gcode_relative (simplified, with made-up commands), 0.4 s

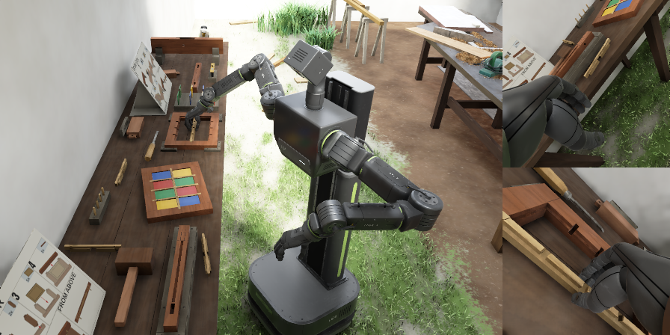R 212 -694 19, 3 3 -100, 89 -46 1, 14, tips 13 23 105, 18 50 106, 4 50 105, -11 49 102, -23 46 92. L 397 363 154, 0 0 -100, -70 72 0, 39, tips 13 -14 105, 18 -65 105, 3 -65 105, -10 -66 102, -23 -68 92. Base. Camera 1005 1076 1076, -45 -70 -55, -85 53 2

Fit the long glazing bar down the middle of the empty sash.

T1 G91 G1 X0.0 Y0.0 Z0.0 A0.0 B0.0 C0.0 S4.5
T1 M100 (thumb) 1.1 -6.5 2.3
T1 M100 (index) 0.4 4.2 1.1
T1 M100 (ring) -0.3 1.2 0.5
